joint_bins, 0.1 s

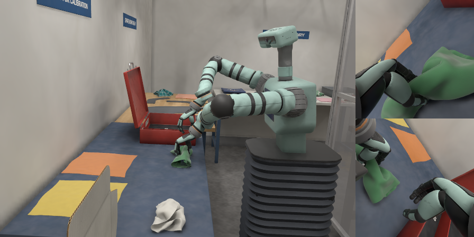R joints 111 48 -107 114 -134 60 -108, 487 -56 99, -8 -2 -100, 96 27 -8, 24, tips 13 21 104, 18 58 105, 3 58 105. L joints 88 46 -95 111 67 -90 135, 502 98 21, 3 1 -100, -99 -16 -3, 23, tips 9 -11 105, 18 -46 107, 3 -48 108. Torso joints 250. Base. Camera 457 1514 528, 5 -97 -23, -100 -6 4

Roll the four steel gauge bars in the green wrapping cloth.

128 128 128 128 128 128 128 77 128 128 128 128 128 128 128 128 128 128 128 128 128 128 128 128 28 128 128 128 128 128 128 128 128 128 128 128 128 128
